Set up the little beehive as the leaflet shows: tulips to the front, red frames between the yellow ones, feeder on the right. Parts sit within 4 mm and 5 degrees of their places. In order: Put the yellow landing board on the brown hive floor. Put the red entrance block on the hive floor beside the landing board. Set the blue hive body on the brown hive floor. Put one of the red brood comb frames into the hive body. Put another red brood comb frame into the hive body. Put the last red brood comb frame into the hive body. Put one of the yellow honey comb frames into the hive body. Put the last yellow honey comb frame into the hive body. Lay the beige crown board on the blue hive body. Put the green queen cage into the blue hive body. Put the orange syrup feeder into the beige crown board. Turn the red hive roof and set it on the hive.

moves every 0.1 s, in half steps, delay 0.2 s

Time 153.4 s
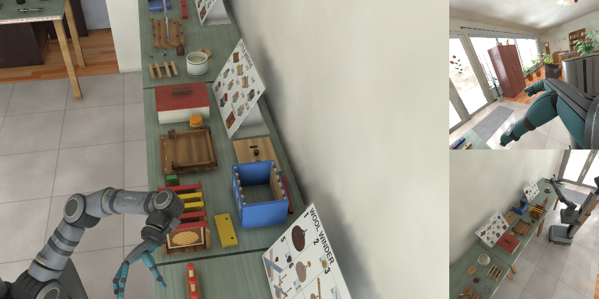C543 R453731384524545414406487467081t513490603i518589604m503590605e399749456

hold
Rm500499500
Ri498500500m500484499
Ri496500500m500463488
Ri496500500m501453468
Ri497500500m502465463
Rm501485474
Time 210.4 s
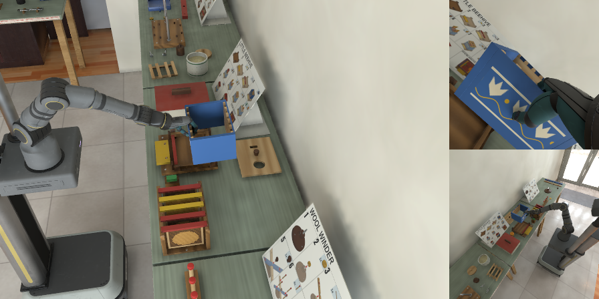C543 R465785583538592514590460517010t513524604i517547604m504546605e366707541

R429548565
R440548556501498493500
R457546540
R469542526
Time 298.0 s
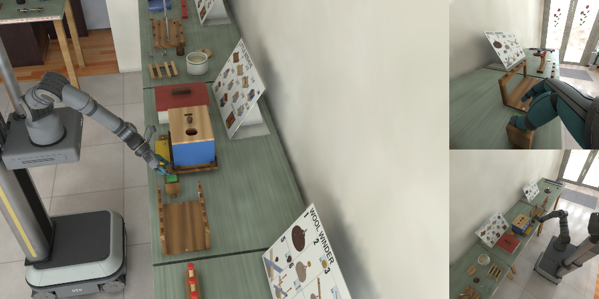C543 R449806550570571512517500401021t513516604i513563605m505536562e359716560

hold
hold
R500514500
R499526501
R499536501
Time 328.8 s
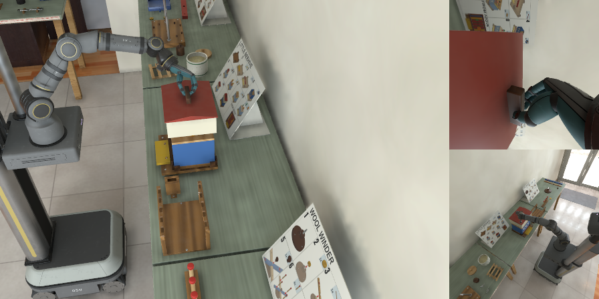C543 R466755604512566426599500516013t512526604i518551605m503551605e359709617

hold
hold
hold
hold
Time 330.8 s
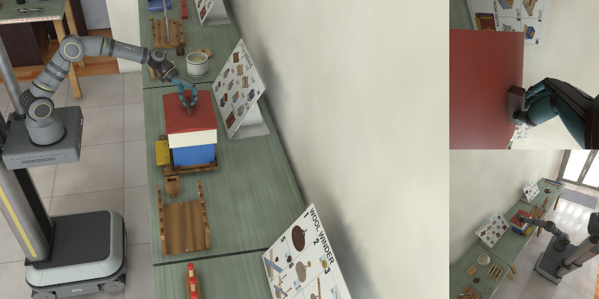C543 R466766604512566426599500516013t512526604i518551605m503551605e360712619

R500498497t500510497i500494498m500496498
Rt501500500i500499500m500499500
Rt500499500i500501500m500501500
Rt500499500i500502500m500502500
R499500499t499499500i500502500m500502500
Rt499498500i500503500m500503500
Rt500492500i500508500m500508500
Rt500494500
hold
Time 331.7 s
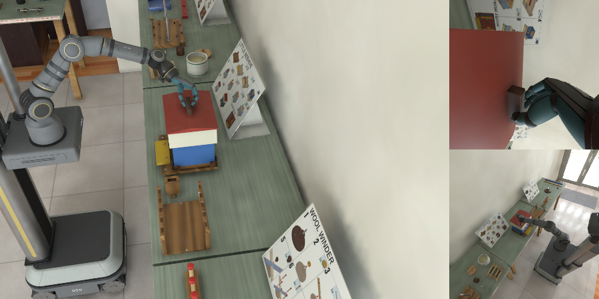C543 R466766604512566426599500516020t512522605i518555605m503555606e360712619

hold
Ri500501500
hold
R500488497
R500470497
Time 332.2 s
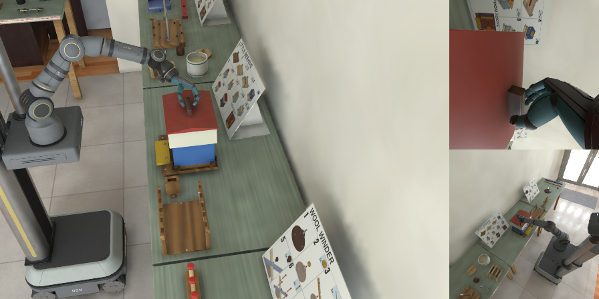C543 R466766604512566426599500516032t512517605i518561605m503561606e360712619

R494448498
R486428498
R464422495
R436430494
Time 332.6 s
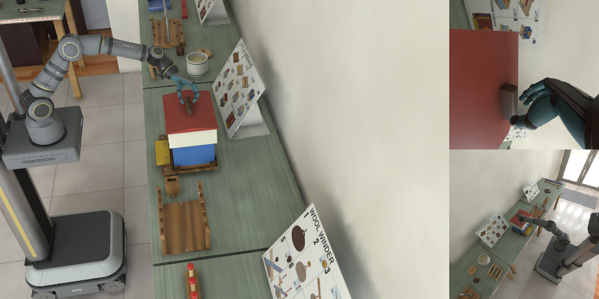C543 R465759604512566426599500516032t512517605i518561605m503561606e359709617

R416446492
R410460493
R419472492
R432478493
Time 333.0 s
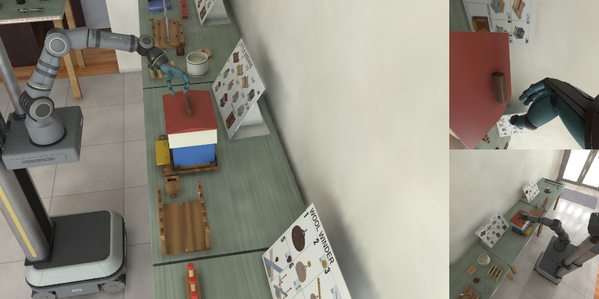C543 R453749603513566426599499516032t512517605i518562605m503561606e347701612

R450486493
R471492496
hold
hold
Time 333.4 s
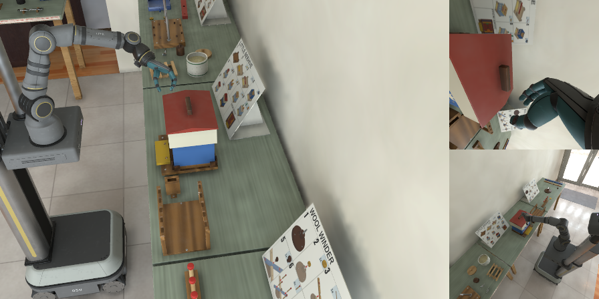C543 R444746602513566426599500516032t512517605i518562605m503561606e339696607

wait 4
R503500500
hold
hold
hold
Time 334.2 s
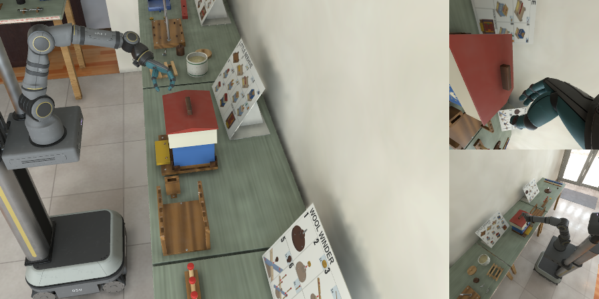C543 R443746602512566426599500516032t512517605i518562605m503561606e339696607

hold
hold
hold
hold
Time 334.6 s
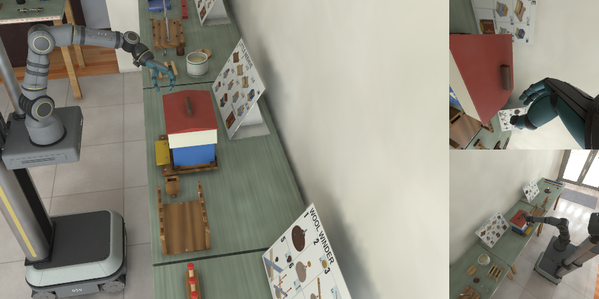C543 R443746602512566426599500516032t512517605i518562605m503561606e339696607

hold
hold
hold
hold
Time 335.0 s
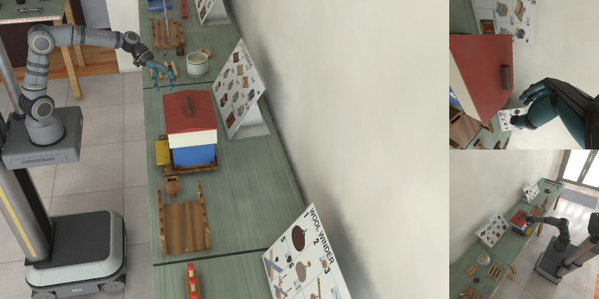C543 R443746602512566426599500516032t512517605i518562605m503561606e339696607

done
